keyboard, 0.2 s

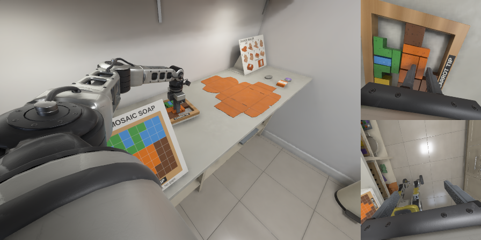R 413 106 -61, 0 100 0, 66 0 -75, 110. L -21 453 596, 1 100 0, 49 0 -87, 25. Base. Head 49 42. Camera 499, 0 67 74, 100 0 0

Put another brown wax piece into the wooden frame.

L> a3 r11 s2 q1 z5
